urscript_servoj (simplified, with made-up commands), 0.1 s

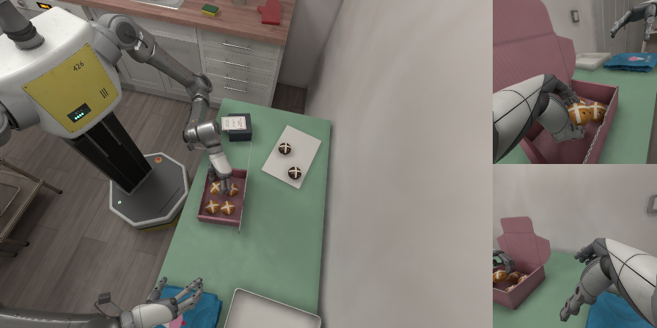R joints 58 69 -89 77 12 36 105, 696 -281 178, -6 71 -71, 87 39 31, 104, tips 9 -10 133, 25 112 135, 6 113 135, -11 113 131. L joints 22 32 -42 118 21 -58 53, 590 56 87, 6 -42 -91, -95 25 -18, 46, tips 13 -18 134, 26 -80 135, 7 -81 135, -11 -45 64. Torso joints 803. Base. Camera 829 -201 976, -19 41 -89, 85 52 6
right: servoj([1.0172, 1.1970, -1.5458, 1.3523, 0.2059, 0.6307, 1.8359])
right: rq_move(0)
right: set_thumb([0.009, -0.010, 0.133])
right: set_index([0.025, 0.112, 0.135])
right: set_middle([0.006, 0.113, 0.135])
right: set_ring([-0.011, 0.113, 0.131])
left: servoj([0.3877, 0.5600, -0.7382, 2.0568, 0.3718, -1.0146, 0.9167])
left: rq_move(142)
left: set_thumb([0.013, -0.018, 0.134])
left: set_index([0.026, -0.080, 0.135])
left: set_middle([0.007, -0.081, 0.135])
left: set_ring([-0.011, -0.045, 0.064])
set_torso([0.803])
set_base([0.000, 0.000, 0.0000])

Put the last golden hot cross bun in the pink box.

right: set_middle([0.007, 0.113, 0.135])
left: servoj([0.3554, 0.5439, -0.7538, 1.9961, 0.3510, -0.9448, 0.8859])
left: rq_move(178)
left: set_thumb([0.010, -0.024, 0.133])
left: set_index([0.025, -0.078, 0.135])
left: set_middle([0.007, -0.078, 0.134])
set_base([0.000, 0.000, -0.0002])
